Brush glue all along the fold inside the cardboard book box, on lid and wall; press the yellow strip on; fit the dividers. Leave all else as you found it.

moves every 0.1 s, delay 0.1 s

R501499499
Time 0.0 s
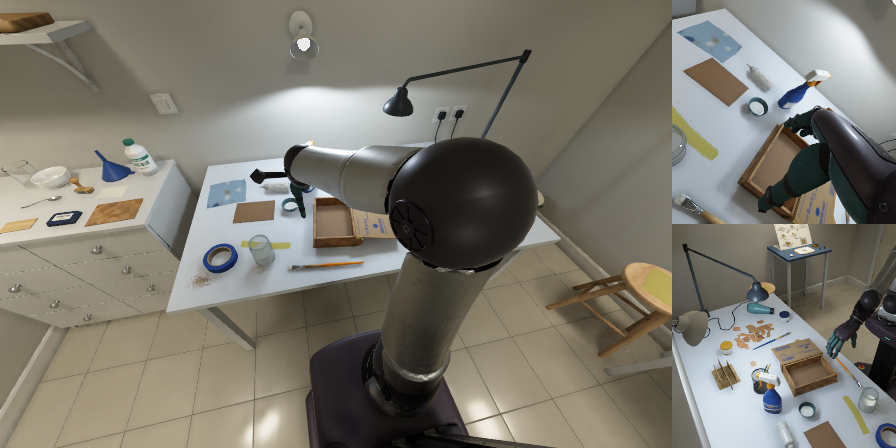C550 R474620374500600500479500598096t515488623i521606624m504606625r487607622l472604602e524532279

R501497499
R501492499e500493500
R501484499e500485500
R501476499e500477500
R501470499e501474499
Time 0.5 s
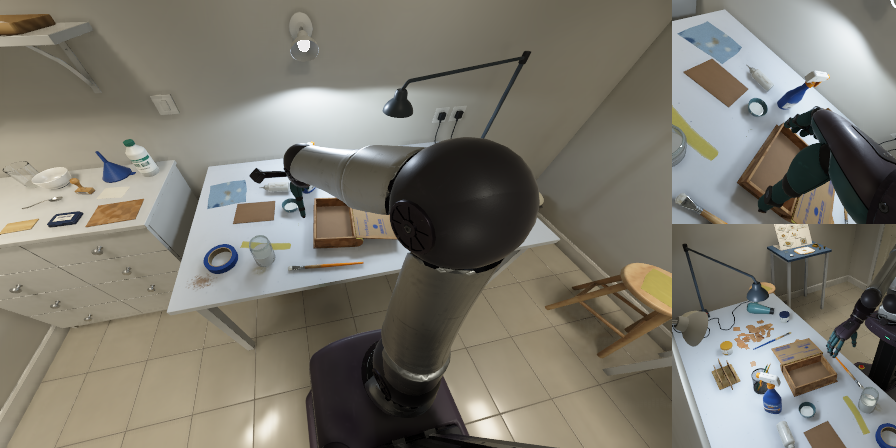C550 R474620374500600500479500598096t515488623i521606624m504606625r487607622l472604602e524532279

R501468499e501473498
R502469500e501474499
R502472500e500474500
R502474500e500474500
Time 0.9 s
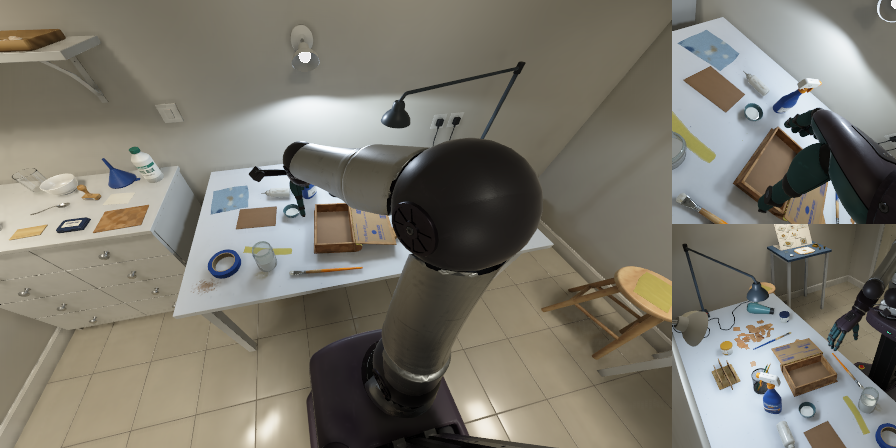C550 R473618374500600500479500598096t515488623i521606624m504606625r487607622l472604602e525532279

R501474499e500474500
R501475499e500474500
R501474499e500474500
R501474499e500474500
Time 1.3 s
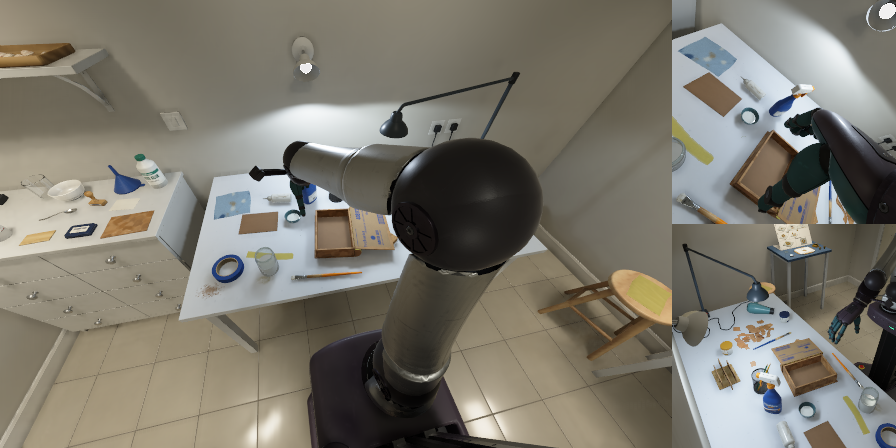C550 R474618374500600500479500598096t515488623i521606624m504606625r487607622l472604602e525532279

R501474499e500474500
R501474499e500474500
R501477499e499474501
R502484499e499478502
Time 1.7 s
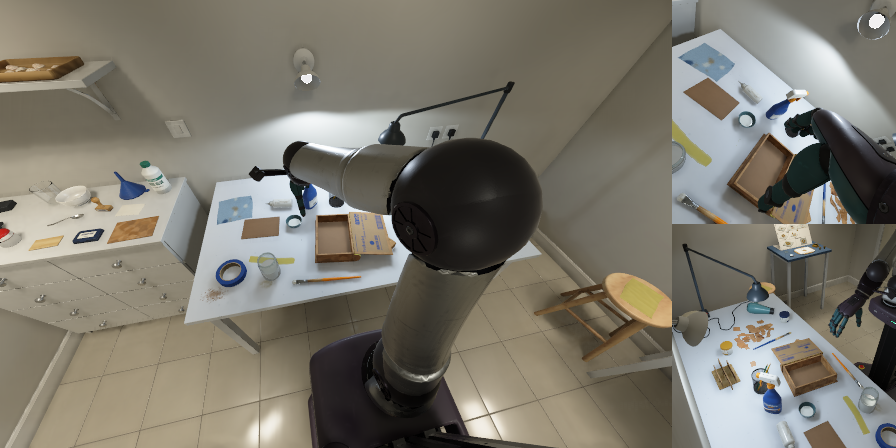C550 R473619374500600500479500598096t515488623i521606624m504606625r487607622l472604602e525531279

hold
hold
R501498499
hold
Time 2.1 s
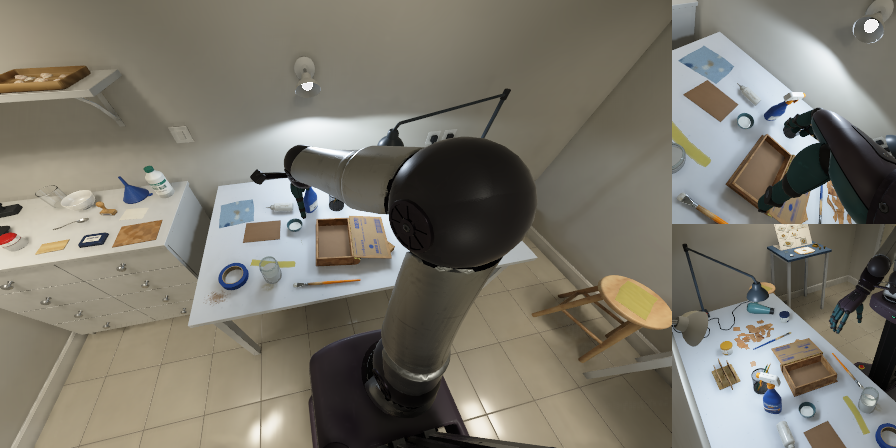C550 R474621374500600500479500598096t515488623i521606624m504606625r487607622l472604602e524532279

hold
hold
hold
B500502496
B499508487
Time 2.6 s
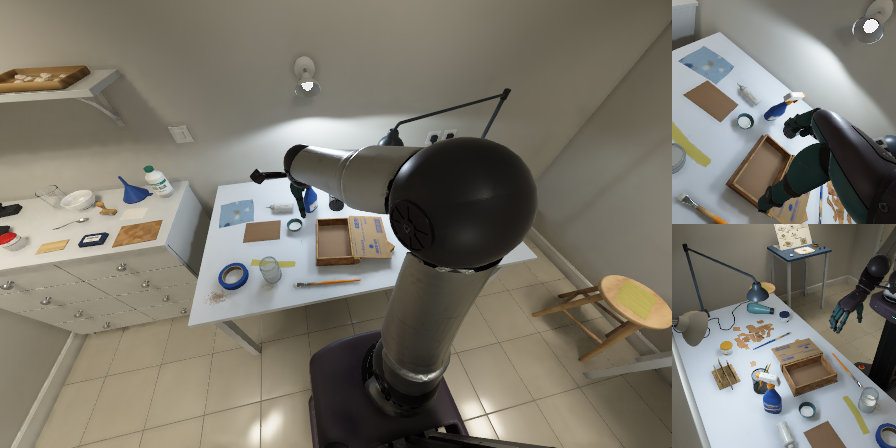C550 R474620374500600500479500598096t515488623i521606624m504606625r487607622l472604602e524532279

B498515475
B497522463
B497527453
B497533444
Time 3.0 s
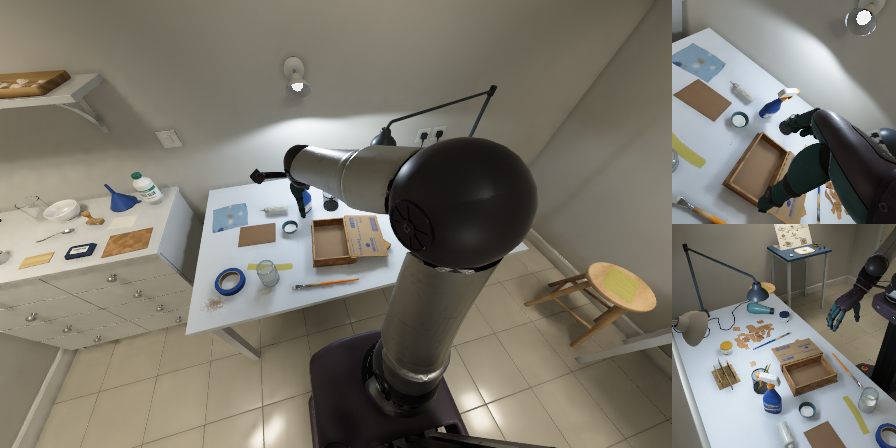C550 R473620374500600500479500598096t515488623i521606624m504606625r487607622l472604602e523532279

B496537436
B496541430
B496543426
B496545424
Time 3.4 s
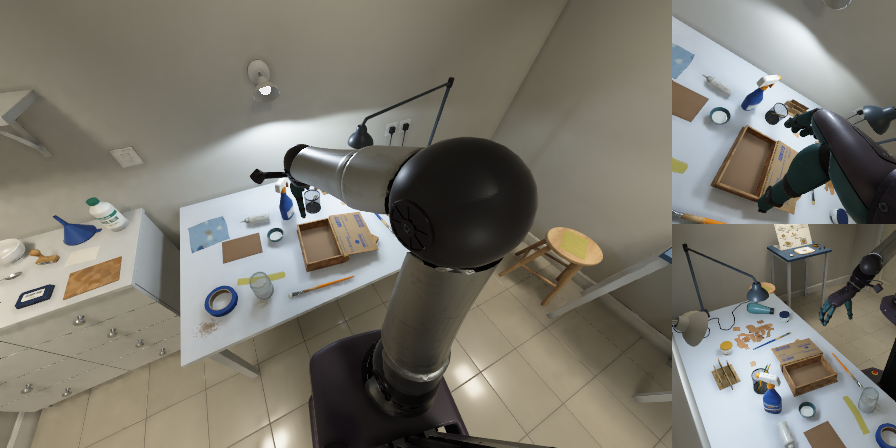C550 R473620374500600500479500598096t515488623i521606624m504606625r487607622l472604602e523532279

B497545423
B497544425
B497541428
B496538434
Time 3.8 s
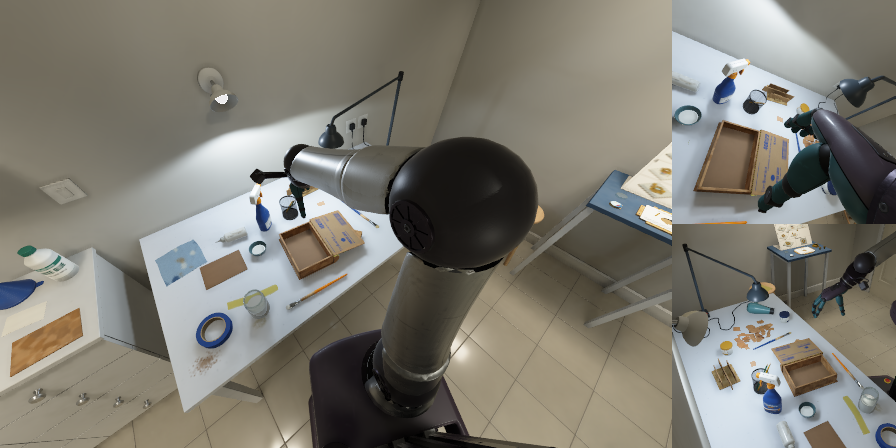C550 R474620374500600500479500598096t515488623i521606624m504606625r487607622l472604602e523532279

B496534441
B497530449
B498524459
B498517470
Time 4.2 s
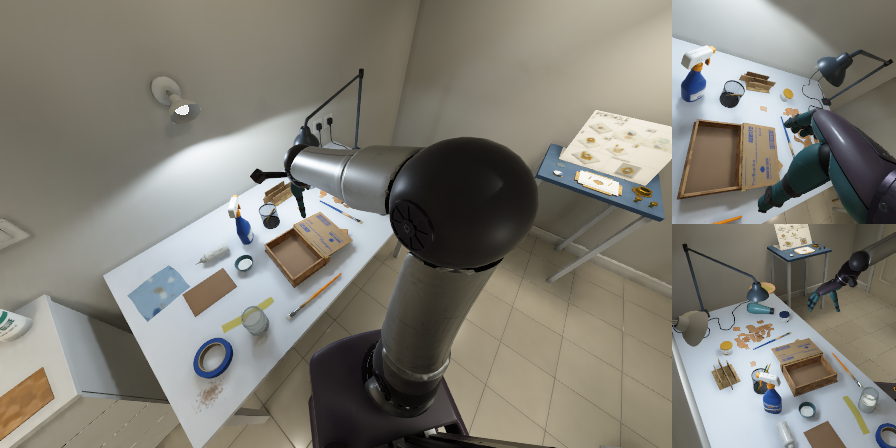C550 R474620375500600500479500598096t515488623i521606624m504606625r487607622l472604602e525532279

B498510482
hold
hold
hold
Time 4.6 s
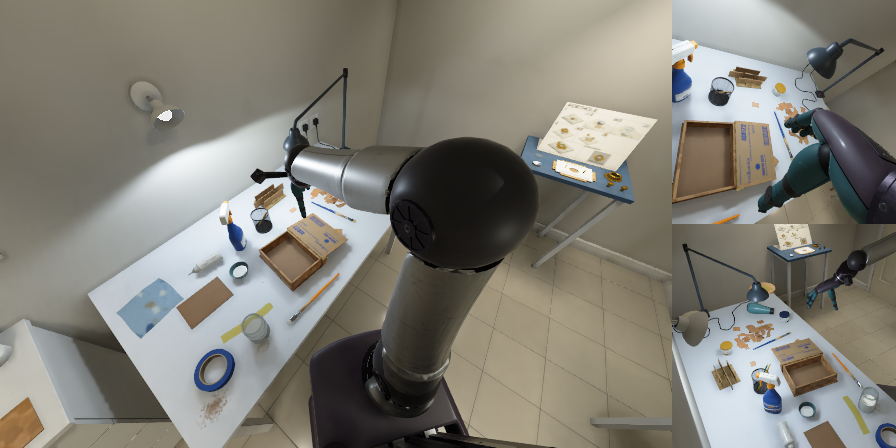C550 R474620375500600500479500598096t515488623i521606624m504606625r487607622l472604602e525532279

hold
hold
Rm500498500
Ri498500500m500481499r500489501l500498501
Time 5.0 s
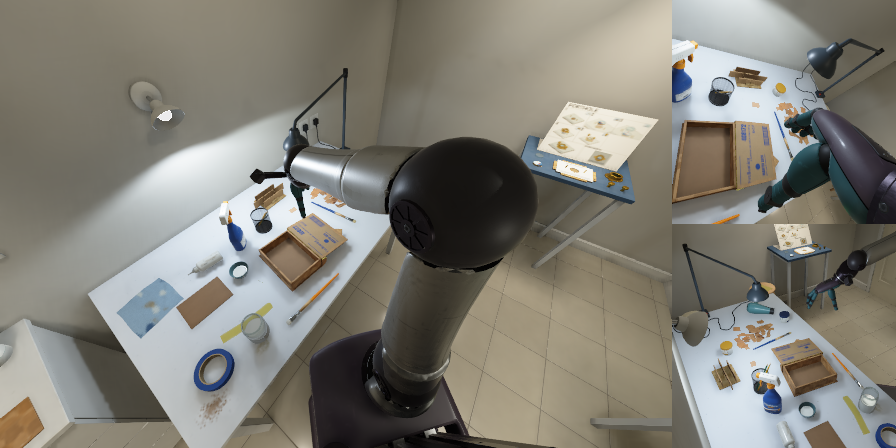C550 R474620374500600500479500598096t515488623i521606624m504606625r487607622l472604602e524532279

Ri496500500m500456485r500458494l502476507
Ri495500500m502445462r502437467l506446496
Rm502459456r503449447l507439468
Ri498500500m502482469r502477457l505461455
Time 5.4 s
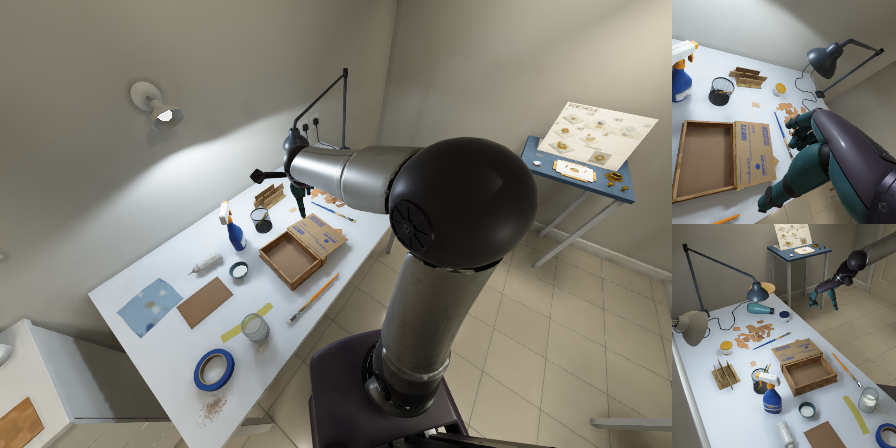C550 R474620374500600500479500598081t515488623i517606624m504561609r488563614l474577609e524532279

Rl501489465
Rm500499494r500500496l500501484
Rt500501500i500499500m500500495r500500495
R502505496500505500500t500512501i500489501l501500497
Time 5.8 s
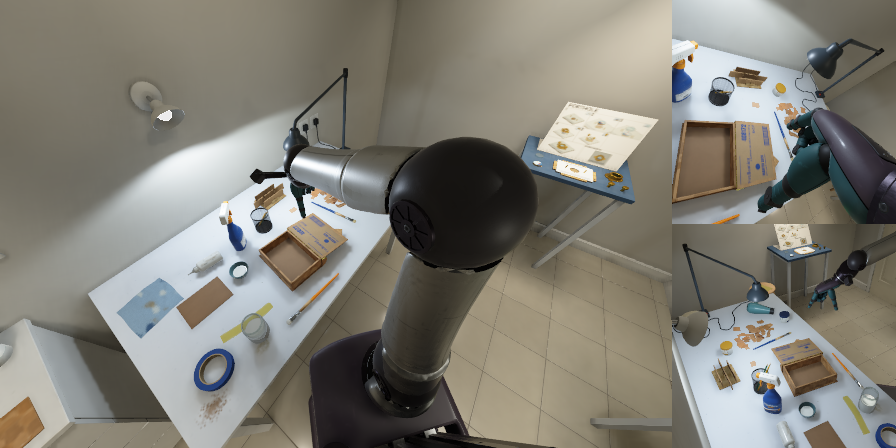C550 R474620374500600500479500598072t515488623i516605624m506543578r490540571l478539563e524532279

R503513492500513500500t500514501i500488501
R503521488500519500500t500513499i500485495
R502525486500522500500t500511493i500486488
R502526486501523500500t500513485i500487483
